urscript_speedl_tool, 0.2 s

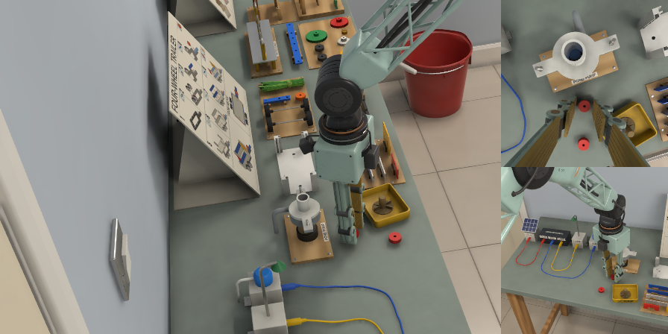R 45 1164 1231, 0 100 0, 39 0 92, 36. Camera 1196, -9 62 78, 99 14 0

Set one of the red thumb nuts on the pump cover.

speedl(in_tool([0.000, 0.000, 0.002, 0.00, 0.00, 0.00]), a=5)
rq_move(255)
